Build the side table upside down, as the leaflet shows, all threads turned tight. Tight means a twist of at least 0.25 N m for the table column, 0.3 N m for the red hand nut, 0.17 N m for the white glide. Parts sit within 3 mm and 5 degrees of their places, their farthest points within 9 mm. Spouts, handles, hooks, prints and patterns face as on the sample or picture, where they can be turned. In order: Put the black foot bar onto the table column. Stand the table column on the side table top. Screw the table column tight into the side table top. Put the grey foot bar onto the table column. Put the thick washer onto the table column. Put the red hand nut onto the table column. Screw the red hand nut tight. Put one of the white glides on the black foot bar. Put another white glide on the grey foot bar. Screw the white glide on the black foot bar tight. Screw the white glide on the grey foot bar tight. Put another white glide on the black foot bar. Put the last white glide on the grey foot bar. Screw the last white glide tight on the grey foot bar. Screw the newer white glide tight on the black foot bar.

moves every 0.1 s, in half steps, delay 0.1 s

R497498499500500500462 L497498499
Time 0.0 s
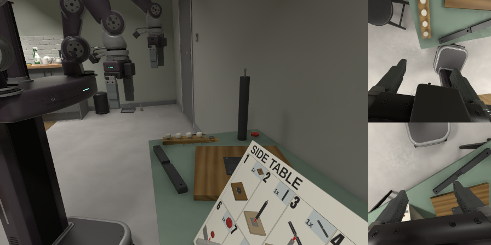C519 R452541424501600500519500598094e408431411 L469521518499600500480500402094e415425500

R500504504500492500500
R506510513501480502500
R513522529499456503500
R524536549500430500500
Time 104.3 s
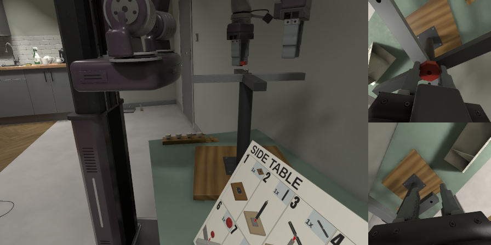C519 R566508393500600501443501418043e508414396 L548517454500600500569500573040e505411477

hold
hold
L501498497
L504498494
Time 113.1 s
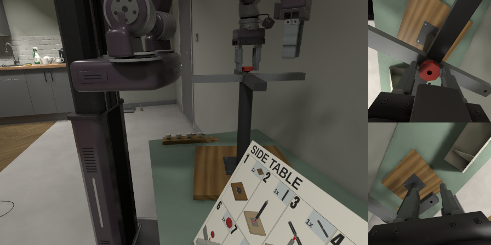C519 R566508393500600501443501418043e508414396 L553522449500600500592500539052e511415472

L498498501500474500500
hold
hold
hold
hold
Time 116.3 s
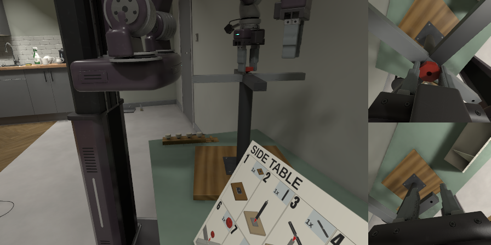C519 R566508393500600501443501418043e508414396 L553522448499600500403500474040e512415472

L496498500499614498500
L496498500499614498500
L496498500499614498500
L496498502499614498500
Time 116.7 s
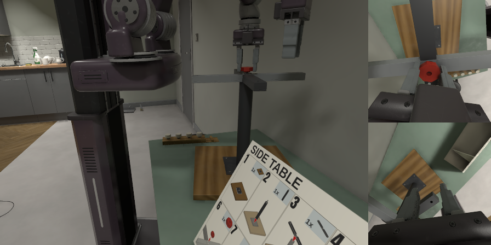C519 R566508393500600501443500418043e508414396 L553522448499600501416499555040e511415472

L496498502498614496500
L498498501498616496500
L498498501499614498500
L498498501499614498500
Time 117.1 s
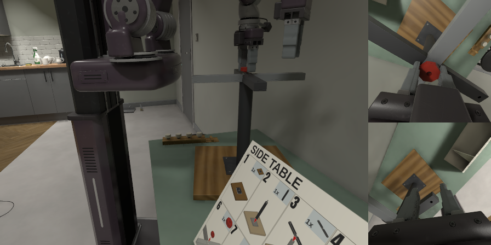C519 R566508393500600501443501418043e508414396 L553522449500600501486499599040e511415472

L498498501499588498500
L498498501499544498500
L498498501499512498512
hold
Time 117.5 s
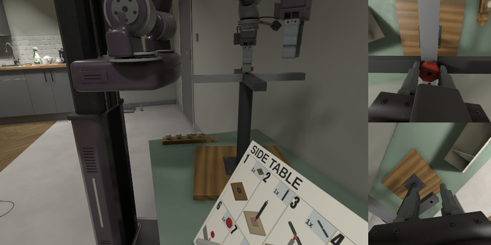C519 R566508393500600501443501418043e508414396 L553522449500600501526499597049e511415472

hold
hold
L498498501500474500500
L500498500498430501500
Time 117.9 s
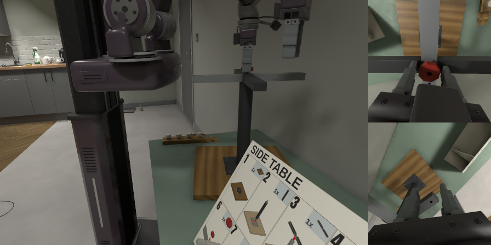C519 R566508393500600501443501418043e508414396 L553522449500600500519500598052e511415472

L500498500498398501500
L500498500500388500500
L498498501500386500500
L498498501498386501500
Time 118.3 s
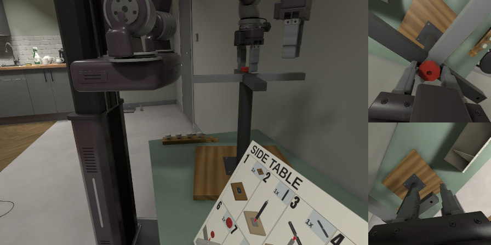C519 R566508393500600501443501418043e508414396 L553522449500600500444500583052e511415472

L498498501498386501500
L498498501500386500500
L498498501500384500500
L498498501498384501500
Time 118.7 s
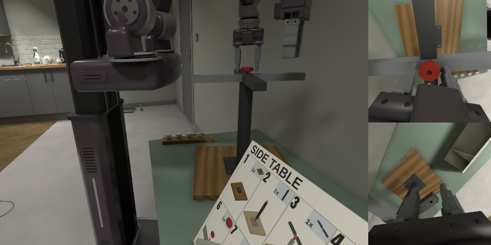C519 R566508393500600501443501418043e508414396 L553522449501600500401501513052e511415472

L498498501498384501500
L498498501498384501500
L498498501498386501500
L498500501498386501500
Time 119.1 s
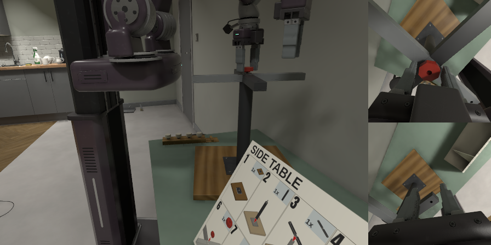C519 R566508393500600501443501418043e508414396 L553522449501600500425500434052e511415473

L498500501499386503500
L498498501499386503500
L498498501500386500500
L498498501500384500500
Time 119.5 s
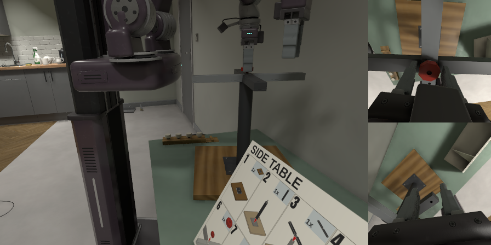C519 R566508393500600501443501418043e508414396 L553522449500600500500500400052e511415472

L496498500498386501500
L498498501498386501500
L498498501498386501500
L498498501500386500500
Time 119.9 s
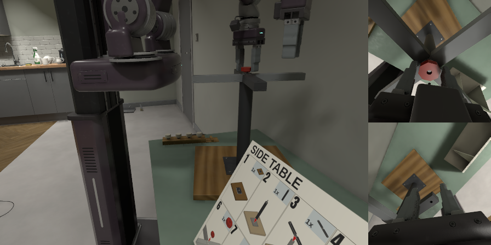C519 R566508393500600501443501418043e508414396 L553522449500600500574500433052e511415472

L498498501500384500500
L498500501498384501500
L498500501498386501500
L498498501500384500500
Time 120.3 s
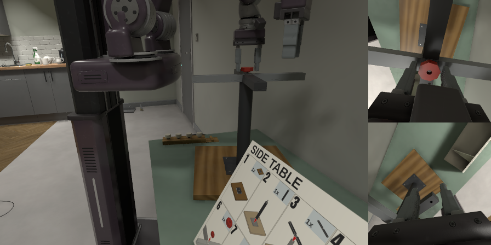C519 R566508393500600501443501418043e508414396 L553522449500600500599500512052e511415472

L498498501500412500500
L496498502500456500500
hold
L498498501
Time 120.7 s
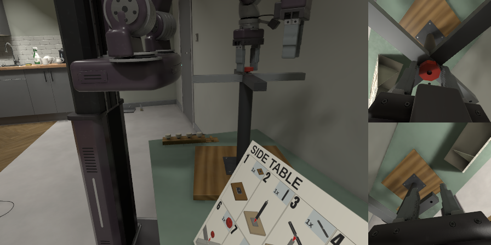C519 R566508393500600501443501418043e508414396 L553522449500600500586500551052e511415472

hold
L498498501499502498484
hold
L498500501500500500500
hold
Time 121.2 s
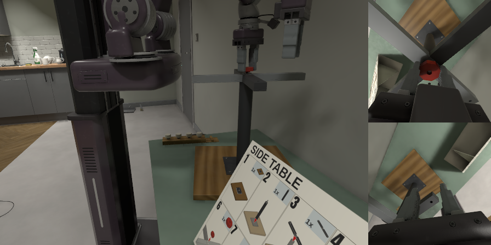C519 R566508393500600501443501418043e508414396 L553522449501600500587499550040e511415472

L498500501500526500500
L498500501500570500496
L498500501500602500500
L498500501502614499500
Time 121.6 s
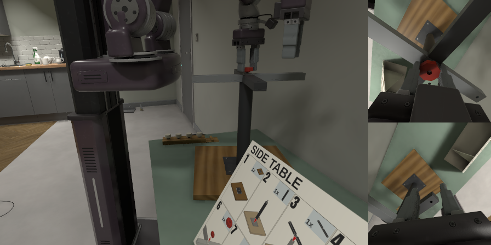C519 R566508393500600501443501418043e508414396 L553522449500600500598500519040e511415473

L498500501502614499500
L500500500502614499500
L500500500501616497500
L500500500501616497500
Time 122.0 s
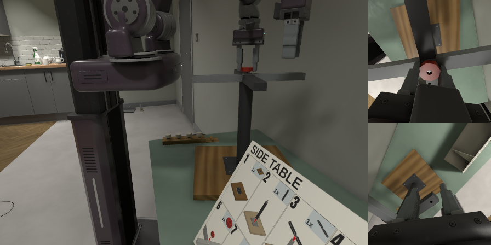C519 R566508393500600501443501418043e508414396 L553522449500600500579500439040e511415473

L500500500501614497500
L500500500501614497500
L500500500501614497500
L500500500501616497500
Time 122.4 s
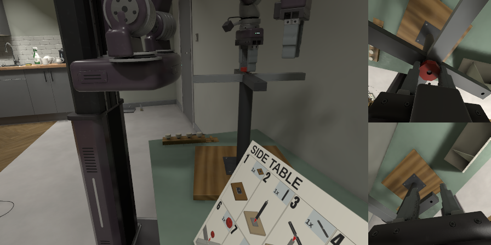C519 R566508393500600501443501418043e508414396 L553522449499600500507500400040e512415472

L500500500501616497500
L499500498500616496500
L499500498500616496500
L499500498501616497500
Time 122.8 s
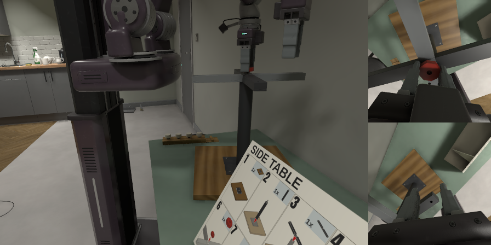C519 R566508393500600501443501418043e508414396 L553522449500600500429500429040e511415472

L499500498501614497500
L497500499501616497500
L497500499501614497500
L497500499500614496500
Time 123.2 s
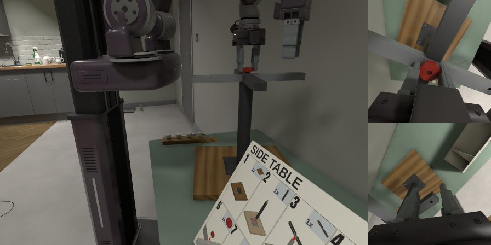C519 R566508393500600500443500418043e508414396 L553522449499600500400499506040e512416472

L497500499500614496500
L497500499499616498500
L497500499499616498500
L497500499499616498500
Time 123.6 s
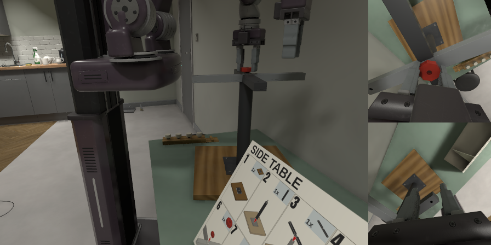C519 R566508393500600501443501418043e508414396 L553522449499600500438499578040e511415472

L498500501499616498500
L498500501499616498500
L497500499499592498500
L497500499499546498500
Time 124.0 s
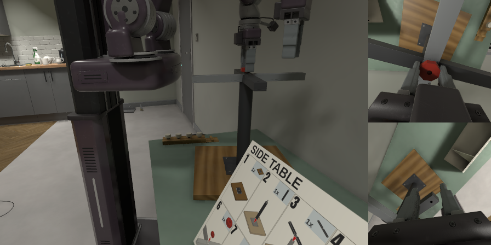C519 R566508393500600501443501418043e508414396 L553522449499600501517500599040e512416472

L498498501499510498512
L498498501499500498500
hold
hold
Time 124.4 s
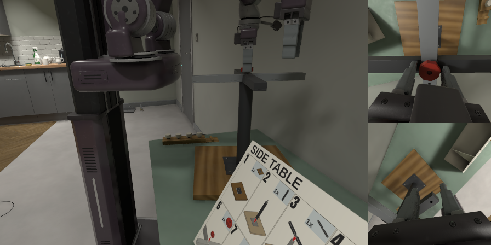C519 R566508393500600501443501418043e508414396 L553522449500600500527500596052e511415472

L498500501499474498500
L498500501497428499500
L500498500498396501500
L500498500498384501500
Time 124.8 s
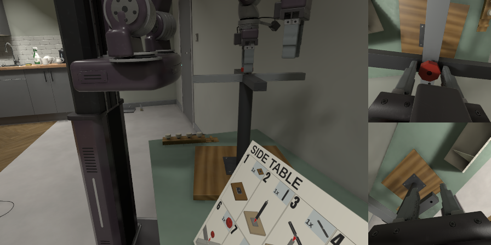C519 R566508393500600501443501418043e508414396 L553523449501600500494500600052e511415473

L498500501500384500500
L498500501500384500500
L498498501498384501500
L498498501498384501500
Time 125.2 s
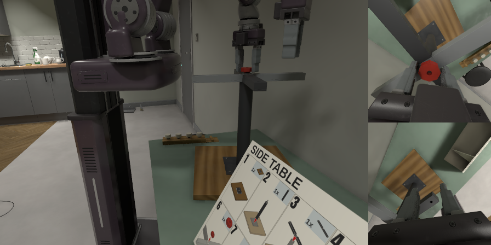C519 R566508393500600501443501418043e508414396 L553523449501600500421501561052e511415472

L498498501499384503500
L497498499499384503500
L498498501500382500500
L498498501500384500500
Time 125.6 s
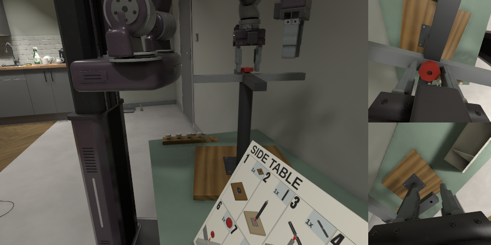C519 R566508393500600501443501418043e508414396 L553523449500600500402500480052e511415472

L498498501498384501500
L498500501498384501500
L496500502498384501500
L498498501498382501500
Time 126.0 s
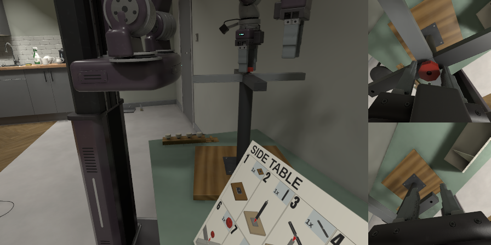C519 R566508393500600501443501418043e508414396 L553523449500600500451500413052e511416472

L498498501498384501500
L498498501500384500500
L498498501500384500500
L498498501498384501500
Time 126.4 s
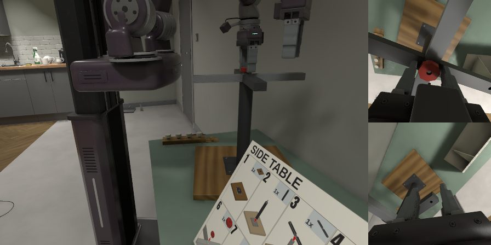C519 R566508393500600501443501418043e508414396 L553523449501600500534500406052e511415472

L498500501498384501500
L498500501498384501500
L498498501498408501500
L498498501500454500500
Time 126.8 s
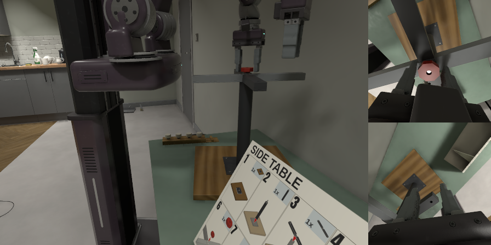C519 R566508393500600501443501418043e508414396 L553523449500600500593500462052e511416472

hold
hold
hold
L496498502500502500484
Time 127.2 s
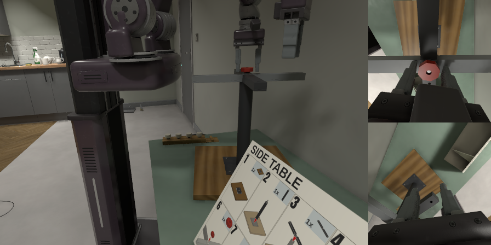C519 R566508393500600501443501418043e508414396 L553523449500600500596500473052e511416472

hold
hold
hold
L498498501499524498496
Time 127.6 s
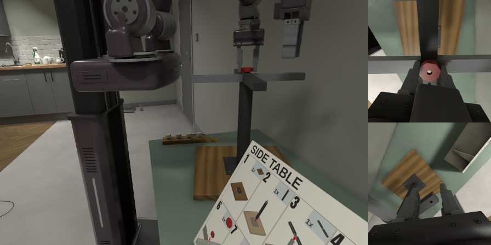C519 R566508393500600501443501418043e508414396 L553523449500600500596500473040e511416472

L498498501499570498500
L498498501500604500500
L498498501501614497500
L498498501501616497500
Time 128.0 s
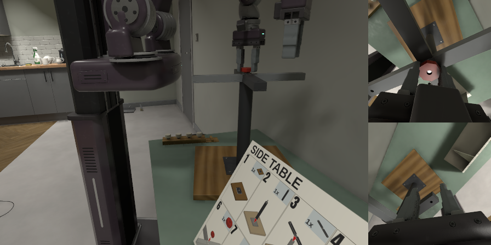C519 R566508393500600501443501418043e508414396 L553523449500600500560500420040e511416472

L498498501501616497500
L498498501501616497500
L498498501501618497500
L498498501501618497500
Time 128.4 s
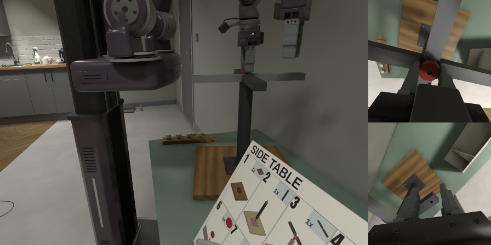C519 R566508393500600501443501418043e508414396 L553523449500600500479500402040e511416472

L498498501501616497500
L498498501501616497500
L498498501501618497500
L497498499501616497500
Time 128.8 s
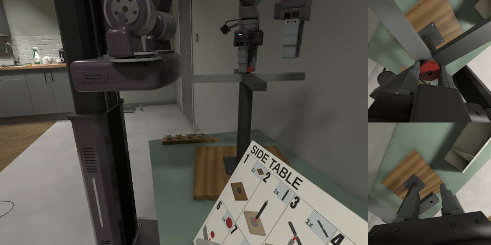C519 R566508393500600501443501418043e508414396 L553523449500600500412499453040e511416473

L497498499501614497500
L498498501501616497500
L497498499501616497500
Re502502499 L497498499500618496500e503494497
